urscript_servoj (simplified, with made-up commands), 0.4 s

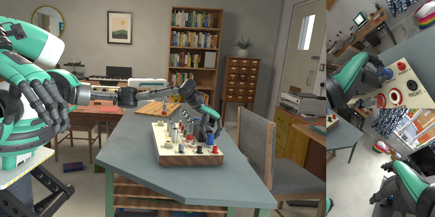R joints 137 91 -72 128 -79 104 -142, 343 -328 285, 1 0 -100, 100 0 1, 96, tips 15 -12 123, 21 106 124, 4 106 125, -13 107 122, -28 104 102. L joints 90 32 -62 69 44 -83 49, 712 228 96, 2 0 -100, -94 -34 -2, 22, tips 16 -29 123, 24 -67 125, 6 -66 125, -10 -43 56, -22 -42 51. Torso joints 197. Base. Camera 643 -729 433, -13 96 -24, 99 15 5
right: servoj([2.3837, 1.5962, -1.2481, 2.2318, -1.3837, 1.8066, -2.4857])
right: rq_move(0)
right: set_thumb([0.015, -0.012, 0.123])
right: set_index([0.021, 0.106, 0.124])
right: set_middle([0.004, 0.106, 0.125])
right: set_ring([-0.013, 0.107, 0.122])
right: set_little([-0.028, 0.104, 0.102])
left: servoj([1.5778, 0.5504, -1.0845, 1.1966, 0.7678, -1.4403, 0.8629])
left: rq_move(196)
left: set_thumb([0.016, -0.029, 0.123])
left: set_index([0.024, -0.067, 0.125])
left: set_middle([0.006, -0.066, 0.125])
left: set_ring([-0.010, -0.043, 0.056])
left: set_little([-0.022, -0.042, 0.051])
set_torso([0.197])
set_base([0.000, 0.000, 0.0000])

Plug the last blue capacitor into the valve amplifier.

right: servoj([2.3839, 1.5970, -1.2479, 2.2327, -1.3832, 1.8068, -2.4857])
left: servoj([1.5918, 0.5427, -1.0798, 1.1854, 0.7715, -1.4625, 0.8588])
left: rq_move(181)
left: set_thumb([0.015, -0.025, 0.124])
left: set_index([0.024, -0.069, 0.126])
left: set_middle([0.006, -0.068, 0.125])
left: set_ring([-0.011, -0.043, 0.056])
left: set_little([-0.022, -0.042, 0.050])
set_base([0.000, 0.000, -0.0001])
